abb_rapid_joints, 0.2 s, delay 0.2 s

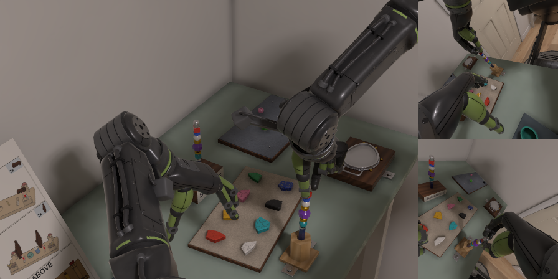R joints 130 6 -119 103 112 -96 153, 408 -69 170, -1 1 -100, 29 -96 -2, 10, tips 15 34 124, 23 59 125, 6 59 125, -10 43 56, -22 42 51. L joints 86 24 -72 64 116 -93 -72, 517 82 136, -2 0 -100, 42 91 -1, 96, tips 15 12 123, 21 -106 124, 4 -106 125, -13 -107 122, -28 -104 102. Torso joints 332. Base. Camera 52 590 789, 54 -62 -57, -77 -64 -3
T_ROB_R: MoveAbsJ [130.3,6.1,-118.8,103.1,111.7,-95.7,153.5], vmax, fine, tool0;
T_ROB_R: g_MoveTo 9.8;
T_ROB_R: Set_thumb [14.8,34.1,124.0];
T_ROB_R: Set_index [23.5,58.6,124.5];
T_ROB_R: Set_middle [5.9,59.3,125.0];
T_ROB_R: Set_ring [-10.3,42.6,56.2];
T_ROB_R: Set_little [-21.9,41.7,51.1];
T_ROB_L: MoveAbsJ [85.7,24.0,-72.5,63.7,115.9,-92.6,-71.6], vmax, fine, tool0;
T_ROB_L: g_MoveTo 96.0;
T_ROB_L: Set_thumb [15.1,12.0,123.1];
T_ROB_L: Set_index [21.1,-105.7,124.2];
T_ROB_L: Set_middle [4.0,-106.2,125.3];
T_ROB_L: Set_ring [-12.5,-106.9,121.6];
T_ROB_L: Set_little [-28.1,-104.4,102.2];
Set_torso [331.9];
Set_base [0.0,0.0,0.0];

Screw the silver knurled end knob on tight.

T_ROB_R: MoveAbsJ [132.2,20.0,-116.0,122.9,86.6,-79.6,121.5], vmax, fine, tool0;
T_ROB_R: g_MoveTo 20.0;
T_ROB_R: Set_thumb [14.8,28.4,124.1];
T_ROB_R: Set_index [23.5,63.6,125.5];
T_ROB_R: Set_middle [5.9,65.0,125.0];
T_ROB_R: Set_ring [-10.3,40.3,63.8];
T_ROB_R: Set_little [-21.1,40.4,56.4];
T_ROB_L: MoveAbsJ [85.7,23.9,-72.5,63.6,115.9,-92.7,-71.7], vmax, fine, tool0;
Set_base [-0.1,0.0,0.0];
